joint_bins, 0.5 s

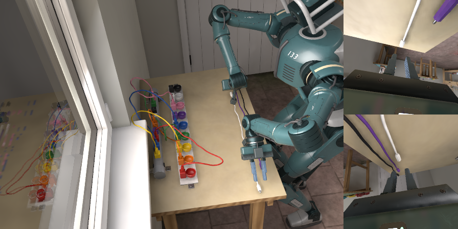R joints 108 8 -128 117 -78 95 11, 312 -170 62, -2 -71 -71, 100 -3 0, 24. L joints 110 57 -137 131 -116 104 -16, 323 387 61, 2 71 -71, -100 1 -1, 24. Torso joints 297. Base. Camera 601 1213 1182, 1 -74 -67, -99 9 -11

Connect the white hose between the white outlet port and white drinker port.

114 123 119 119 116 121 131 55 106 123 130 117 115 120 134 55 127 128 128 128
